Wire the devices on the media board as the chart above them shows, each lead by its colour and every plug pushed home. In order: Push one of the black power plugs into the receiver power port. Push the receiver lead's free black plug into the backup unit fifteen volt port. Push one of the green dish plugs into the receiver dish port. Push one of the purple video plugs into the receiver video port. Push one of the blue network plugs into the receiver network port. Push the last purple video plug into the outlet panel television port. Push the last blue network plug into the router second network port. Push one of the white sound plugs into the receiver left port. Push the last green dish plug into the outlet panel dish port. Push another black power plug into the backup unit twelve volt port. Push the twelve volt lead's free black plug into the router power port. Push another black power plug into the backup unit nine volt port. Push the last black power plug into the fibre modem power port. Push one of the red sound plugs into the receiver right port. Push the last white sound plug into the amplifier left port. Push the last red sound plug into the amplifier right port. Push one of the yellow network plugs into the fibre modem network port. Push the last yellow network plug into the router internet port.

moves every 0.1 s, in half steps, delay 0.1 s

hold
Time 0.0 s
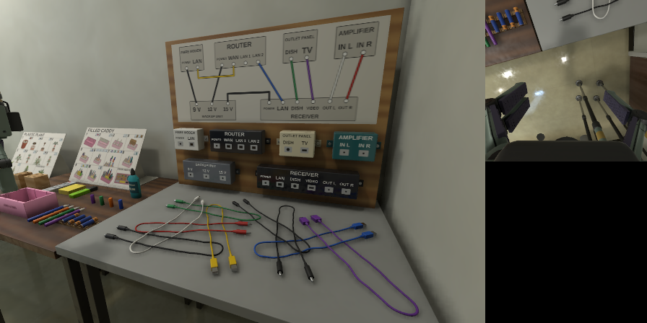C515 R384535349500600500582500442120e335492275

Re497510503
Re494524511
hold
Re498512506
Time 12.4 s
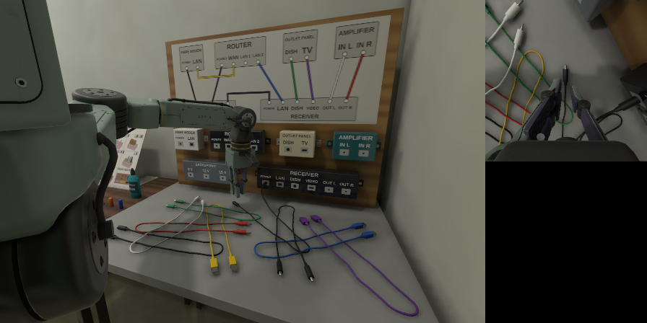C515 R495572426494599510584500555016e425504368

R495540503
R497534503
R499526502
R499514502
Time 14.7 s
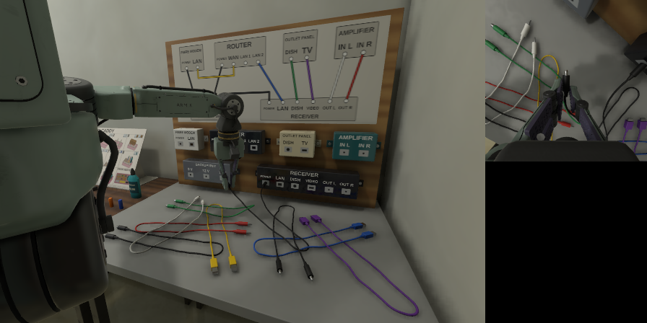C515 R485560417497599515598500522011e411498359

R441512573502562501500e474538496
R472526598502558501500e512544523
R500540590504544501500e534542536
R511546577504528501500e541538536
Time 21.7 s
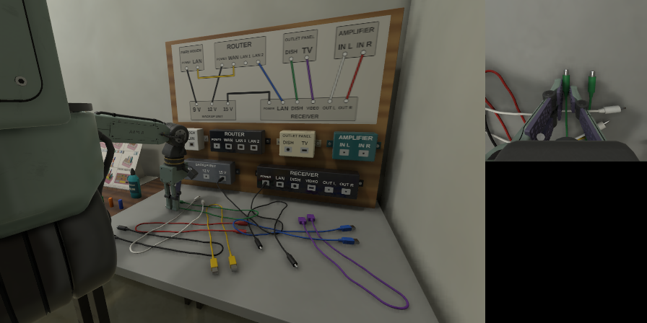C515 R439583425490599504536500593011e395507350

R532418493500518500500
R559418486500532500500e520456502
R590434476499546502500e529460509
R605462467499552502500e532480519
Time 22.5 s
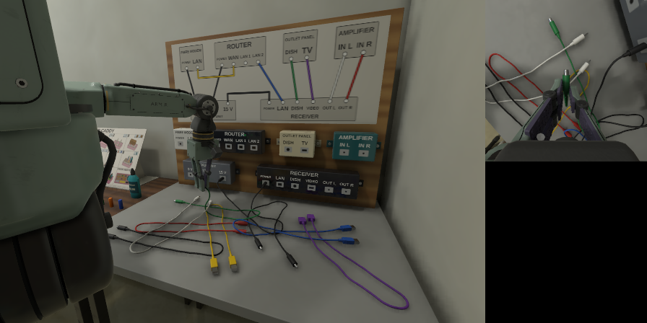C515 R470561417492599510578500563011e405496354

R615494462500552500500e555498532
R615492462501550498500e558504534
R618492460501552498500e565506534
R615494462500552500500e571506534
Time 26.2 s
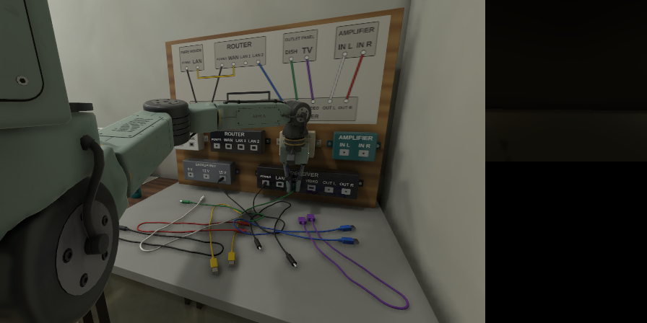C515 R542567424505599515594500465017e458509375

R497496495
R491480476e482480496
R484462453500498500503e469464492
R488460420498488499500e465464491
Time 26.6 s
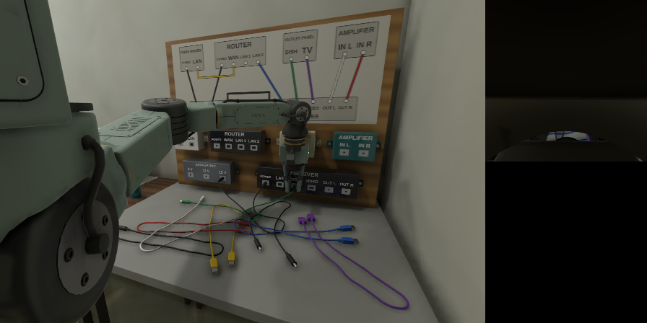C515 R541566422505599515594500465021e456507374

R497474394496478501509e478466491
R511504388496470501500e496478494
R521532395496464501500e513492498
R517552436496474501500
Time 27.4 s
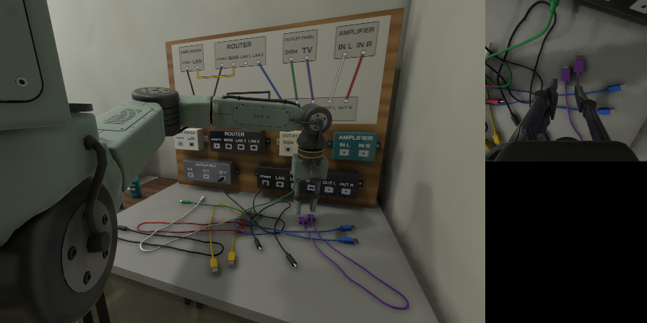C515 R543570393501599514600500491030e453503373

hold
R500522506489500501500
R501540511482500503500
R499546510485500501500
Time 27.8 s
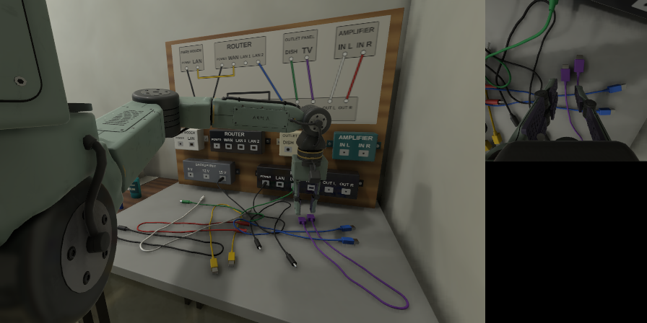C515 R543572393501599510600500490030e453505374

R500540506489500501500e507524504
R499534502
R500528500
R500516500
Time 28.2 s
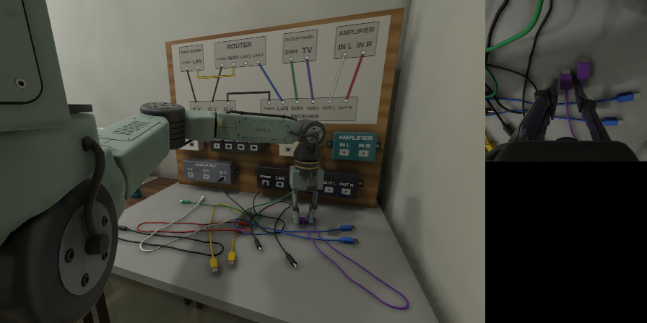C515 R543581395500600502600500491030e455511375

hold
hold
R500500500500500500486
hold
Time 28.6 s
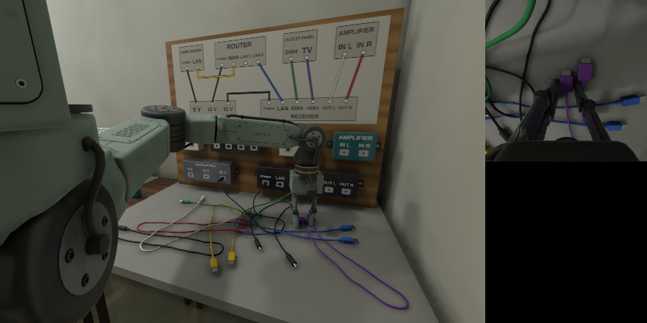C515 R543583395500600502600500490030e455512375

hold
hold
hold
hold
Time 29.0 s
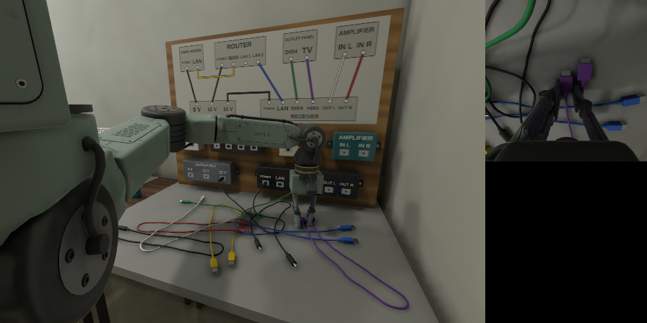C515 R543583395500600502600500490020e455512375

hold
hold
R500474500
R500446500502502501490
R497418495506512500500e490454491
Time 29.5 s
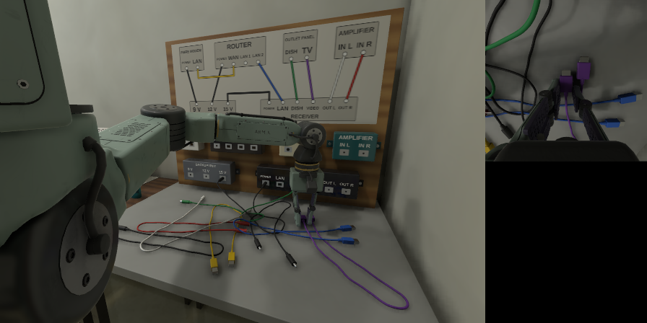C515 R543579395500600502600500490020e455512375

R502410494509524497500e489446488
R522438528514532496500
R544482565516534497500
R546516578509522499500
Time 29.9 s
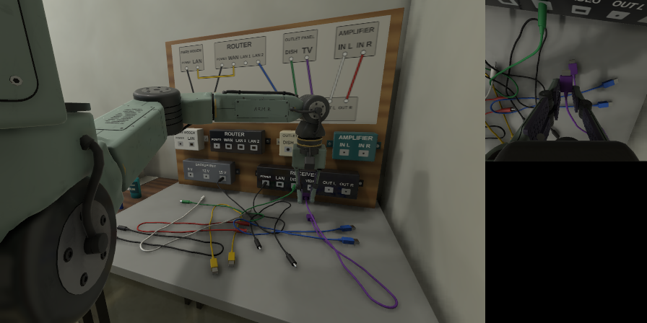C515 R546564399503599510596500472020e454503373

R535526572504508499500e546524502
R525518559e538516500
R516508543e525512500
R509504524e515504499
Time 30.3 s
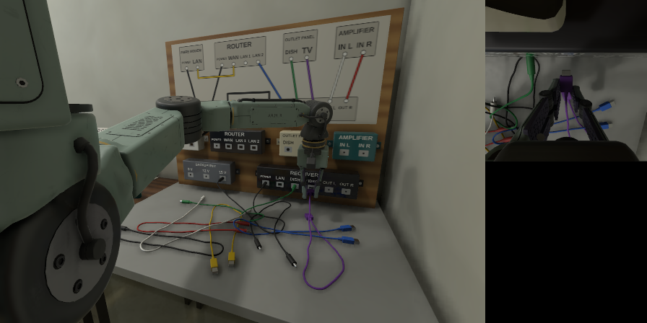C515 R553568413505599513594500465020e465507374

R504502508
hold
hold
hold
R501500504
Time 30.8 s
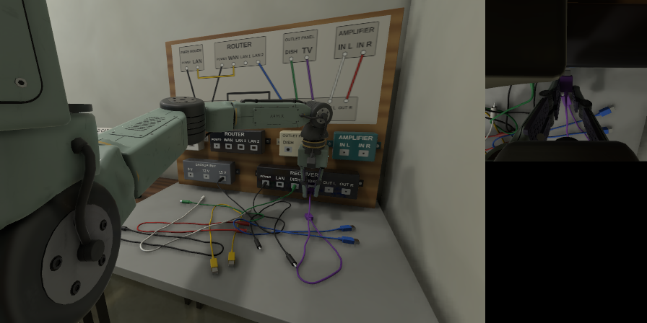C515 R554568415505599513594500465020e467508374

R501500509
R503500509501502498500
R506500508
R503500509
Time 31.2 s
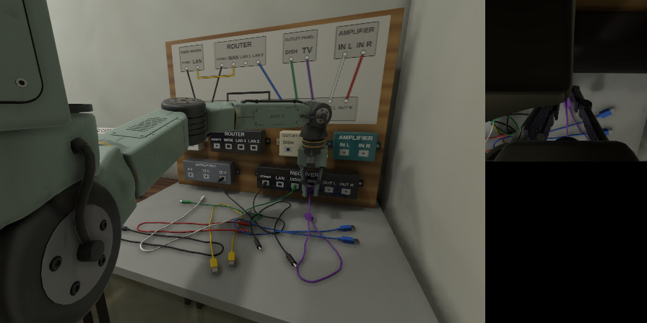C515 R554568416505599513594500465020e467508374

R503498511504498499500
R505498512507498498500
R506498514508500496500
R507498517
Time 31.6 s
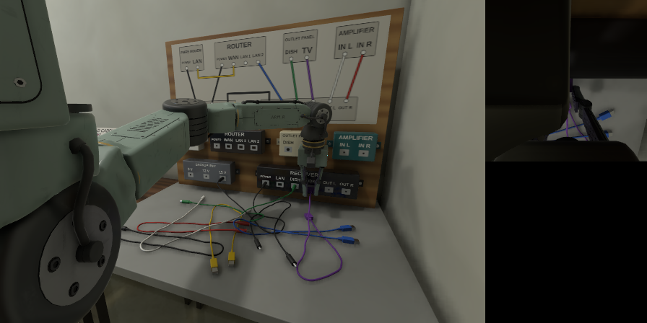C515 R555568418505599514594500465020e468509374

R506498519507500498500
R505498516
hold
R504498514505500497500
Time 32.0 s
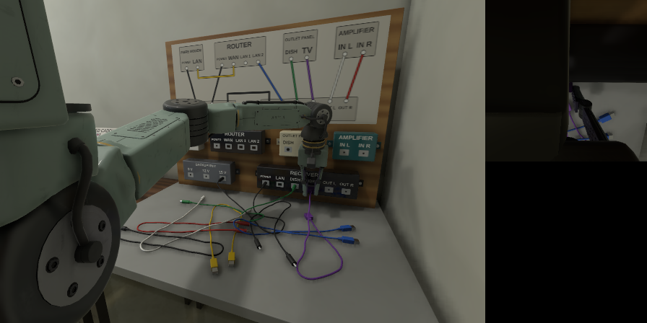C515 R555568419506599515594500465020e468509374

hold
R505498512
R502498507503500499500
R500500500501500498510
R498500499
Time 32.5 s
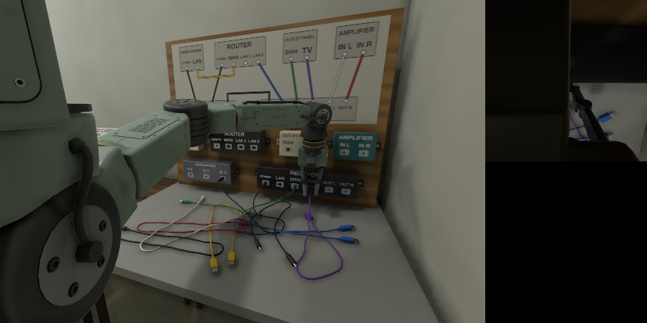C515 R555568419506599515594500465019e469509374

hold
R501500498500502500500
R499498496
R492484480
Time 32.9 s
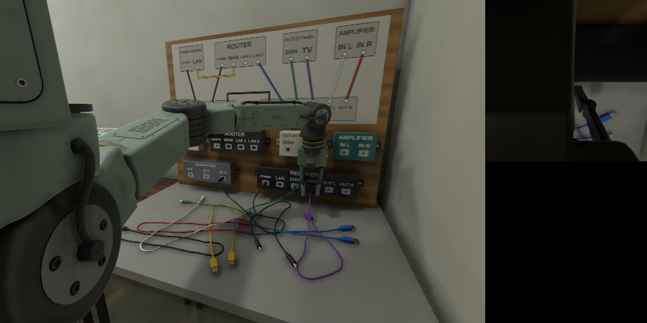C515 R555568418506599515593499464030e468509374

R484466459500502500500e467472498
R477454434500520500500e453464497
R477456415499544502500e442472496
R480472412499564502500e448486498
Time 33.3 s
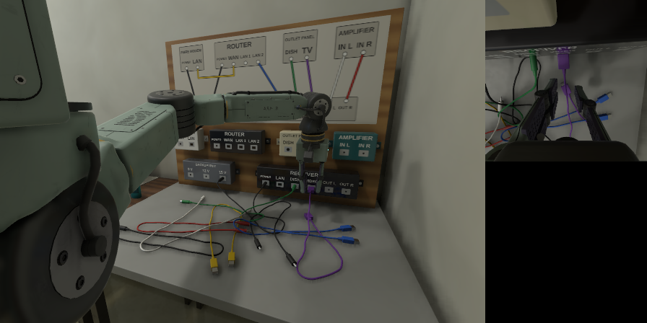C515 R551561408508599515589500455030e461504373

R485486415497578501497e456500500
R493498424497584503500e470514503
R503504427497588503500e488518505
R517508434497586501500e511522506
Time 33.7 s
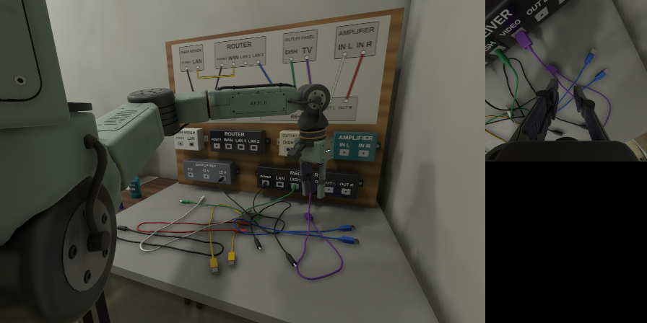C515 R549558390513599508550500413027e452503373

R532512441499584502500e525526506
R544528447499580502500e546532507
R550540455499574502500e555534505
R536550474499546502497e537532503
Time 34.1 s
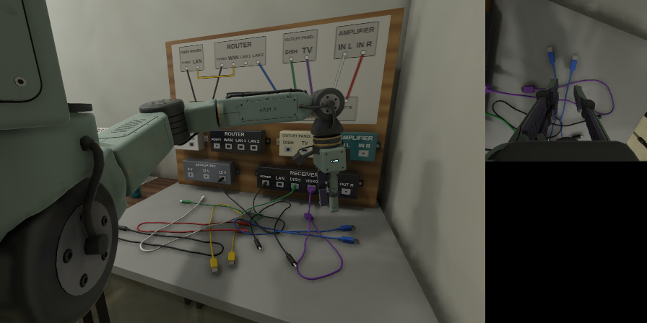C515 R557563377514599499490500400027e457509374

R518548491500518500500e516526503
R505530497
hold
R500502500
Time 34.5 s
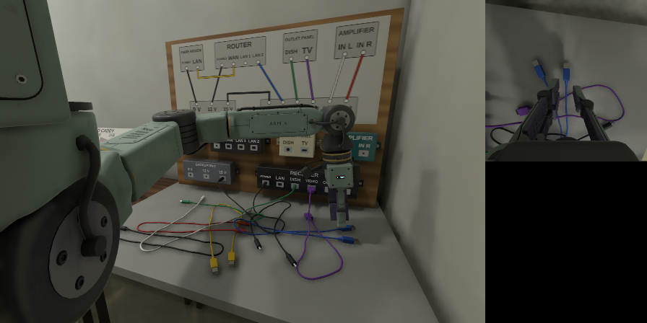C515 R560570375513599497476500403024e462514375

hold
hold
hold
R505518497501500509500
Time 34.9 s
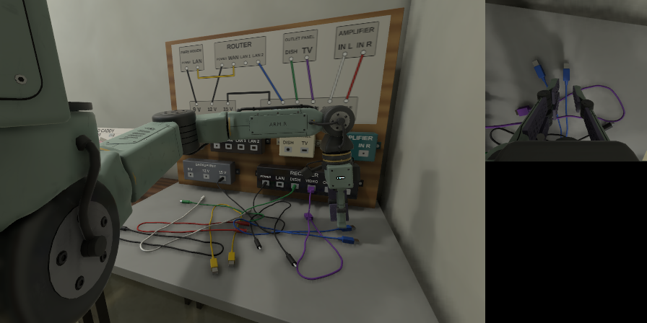C515 R560571375513599497476500403024e462514375

R509538497503498516500
R512546495504498514500
R507542498503500509500
R502534501
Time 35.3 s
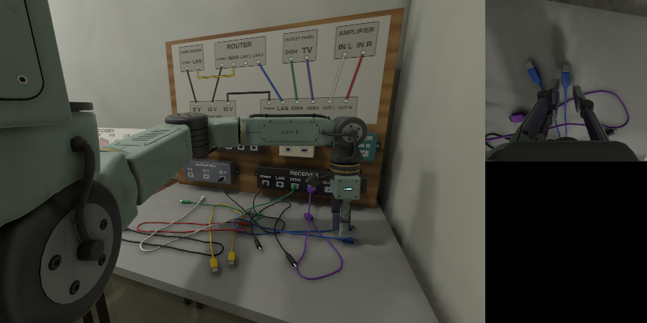C515 R562578375505600499477500403024e468516375

R500528500e506506500
R501516498
hold
hold
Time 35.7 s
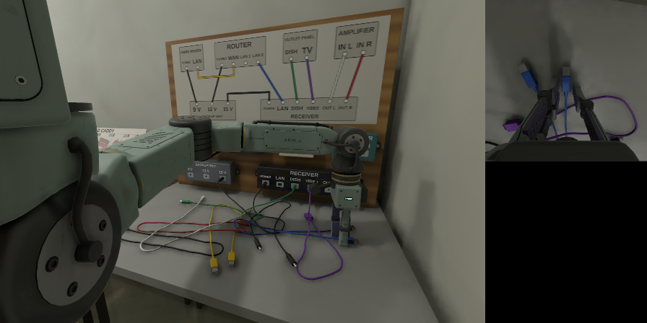C515 R562583374503600499477500403024e470518375

hold
R500500500500500500486
hold
hold
hold
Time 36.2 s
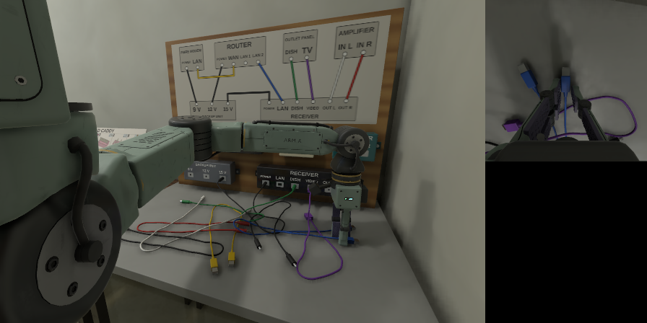C515 R562583374503600499477500403015e470518375

hold
hold
hold
hold
R499472502
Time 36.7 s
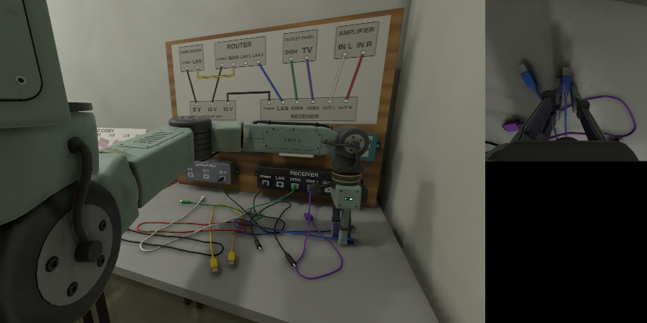C515 R562583374503600499477500403014e470518375

R497442503500494500490
R483418513501476498500e480458498
R468412527499454497500e459450497
R442430542499436496500e433460499
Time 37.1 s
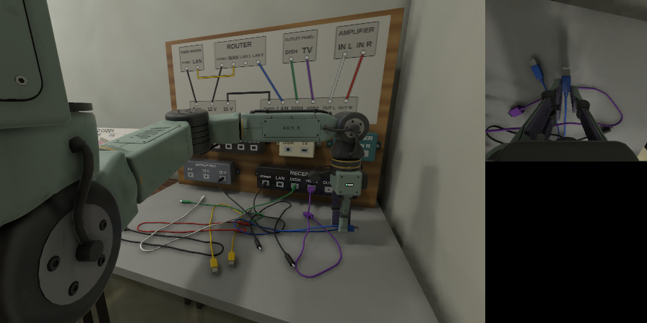C515 R561572376504600500485501401014e468512374

R418454558500422494500e410468498
R404474563500418494500e401476495
R401482565501420496500e404480490
R404488568503418497500e414478485
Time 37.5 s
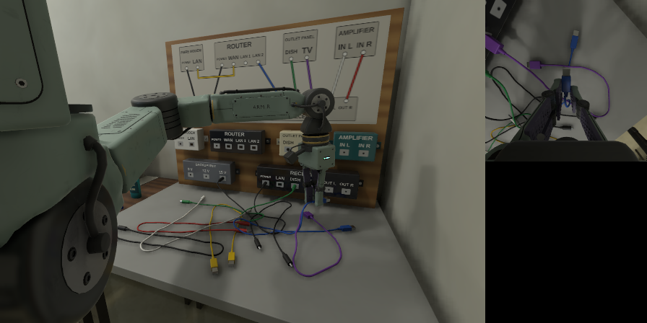C515 R545561387508600503538500407014e450505373

R411496574504416495500e428482483
R434514586503422497500e459496491
R459530594505432497500e493510502
R491540592504454499500e522518509
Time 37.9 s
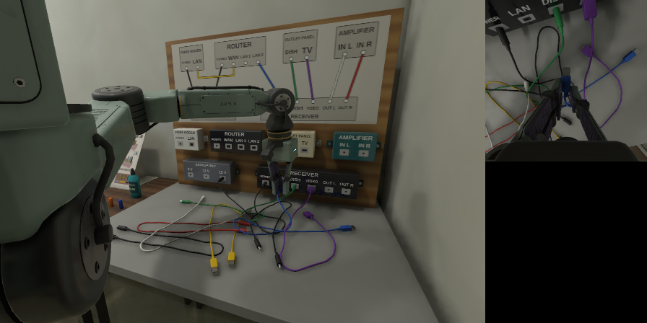C515 R526560403508599510584499446014e435502370

R515538578504480501500e542522514
R522524562e544518512
R519510546e532510506
R512502523
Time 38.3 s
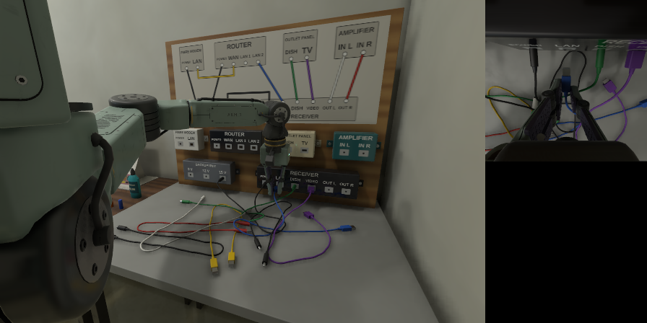C515 R526567420505599513594500466013e442506373

R506500506
hold
hold
R501500503
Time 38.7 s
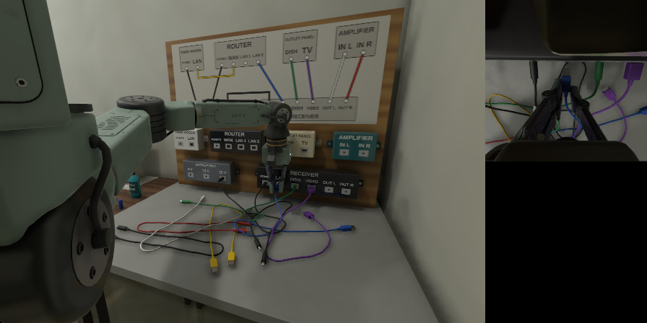C515 R528568423505599514594501465013e444507373

R504500508501498498500
R506500508
R506500508
R505500510
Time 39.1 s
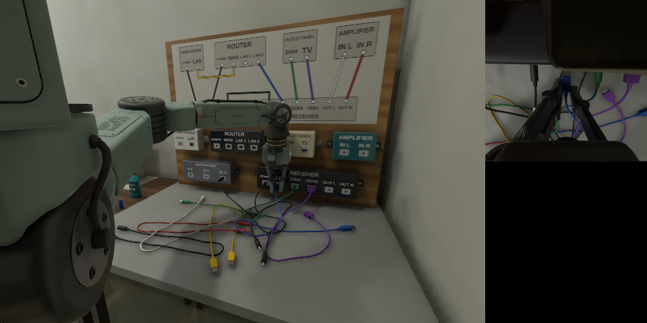C515 R528568425505599514594500466013e445507373

R505500510
R505500510
R505498510
R506498513503500499500
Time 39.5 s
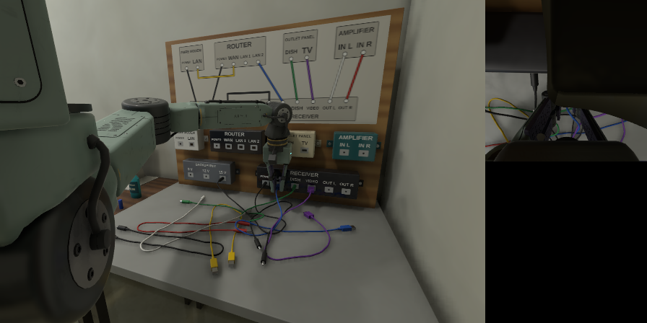C515 R529568426505599514594500466014e447508374

R506498513505502497500
R506498513508502496500
R507498517508500496500
R508498520
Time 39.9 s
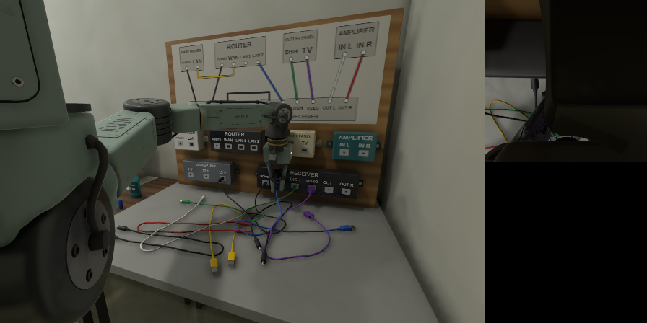C515 R529568427505599515594500466013e447508374

hold
R508498515
hold
hold
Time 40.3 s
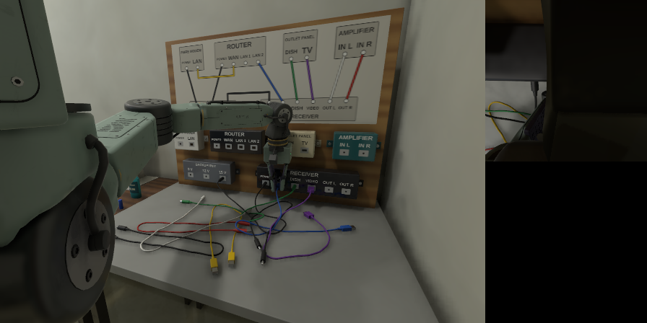C515 R530568428505599515594500466013e448509374

R504498506503500497500
R500500500501500498510
R501500498500500500500
hold
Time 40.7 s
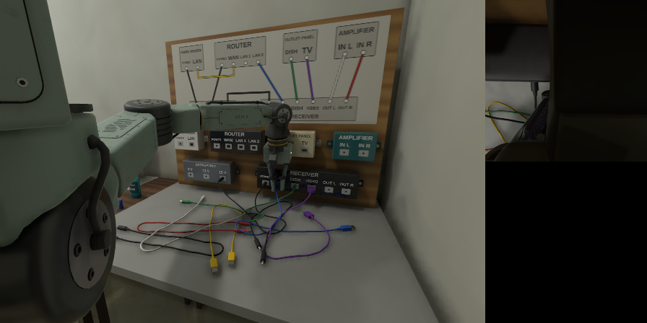C515 R530568428506599515594499467013e448509374

hold
hold
hold
hold
hold
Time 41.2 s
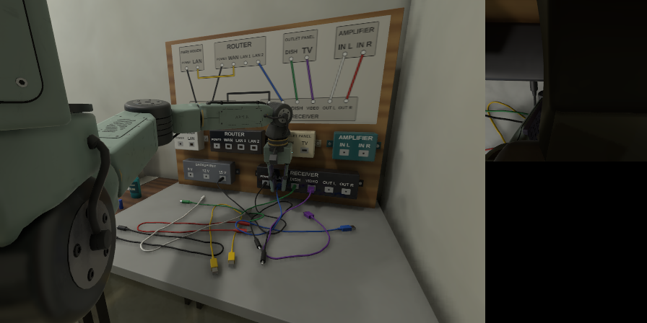C515 R530568428506599515594499466024e448509374

R497496497
R492482480
R484464459e468470490
R479454430500492500500e457456484
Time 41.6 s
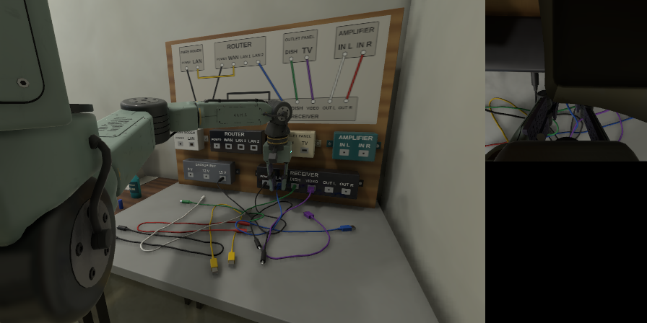C515 R529565425506599515594499466024e446508374

R480456405497484501503e456458481
R488472389496472501500e466462483
R503490385496462501500e487468487
R536498396494456500500e529486501
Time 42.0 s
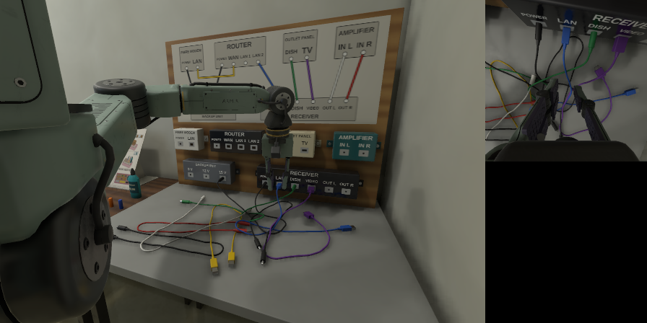C515 R526558404504599515598499481027e437499370

R568502413493454502500e568512516
R596506445493454502500e602514516
R610512477494454500503
R598528517496460499500
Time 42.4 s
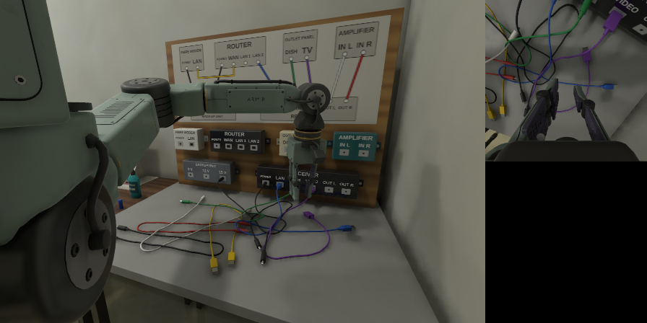C515 R542558389498599511599500516027e450498372

R581544541496466499500
R547554536499480497500
R515552518501494498500
R500532506e501508503
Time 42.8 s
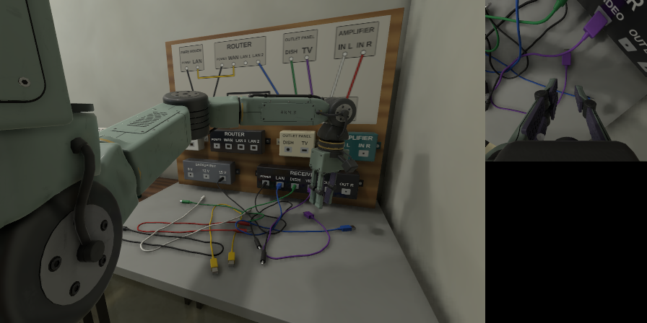C515 R556568395496600508593500536030e469505373

R499512504e494500500
Re494500500
hold
R500502500
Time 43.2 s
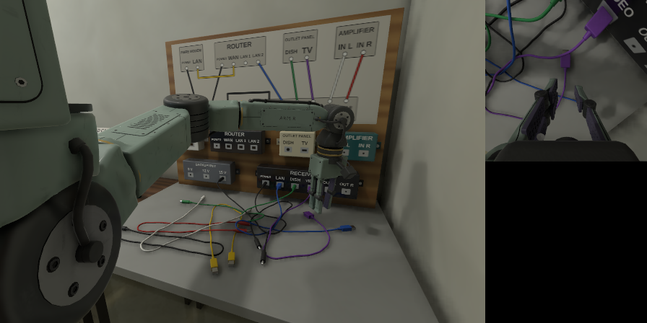C515 R556571396497600509593500535030e469506373

R497516503494500498500
R495532509490502497500
R491538520490502497500
R488532530492502498500
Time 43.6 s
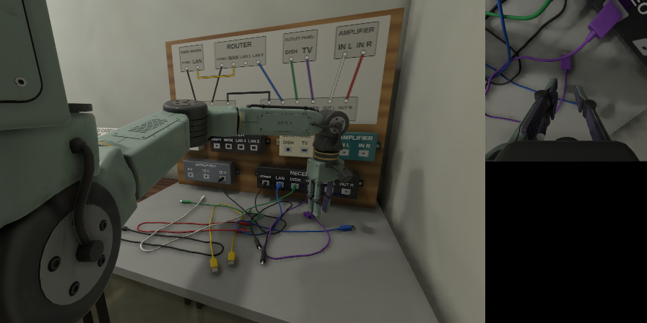C515 R555575397498600504594500535030e468509374

R487518534
R488508532
R491504520
hold
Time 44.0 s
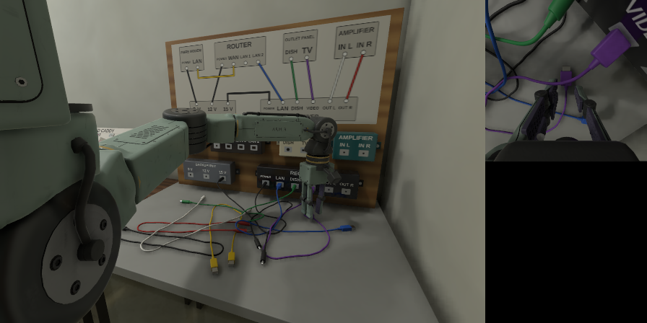C515 R552579404499600502594500534030e467514375

hold
hold
R503516499
R503530499e502510501
R502524501498500499500e500506500
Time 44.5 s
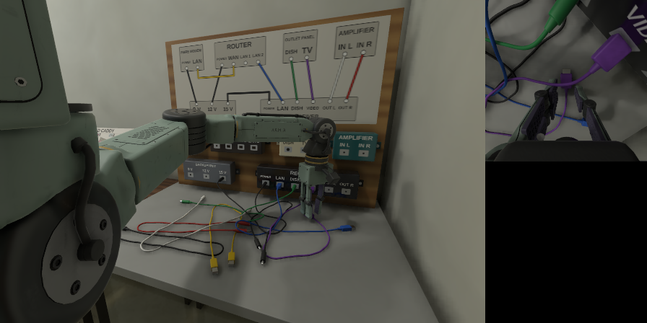C515 R552580404499600502594500534030e467515375

hold
R500500500
hold
R500500500500500500486
hold
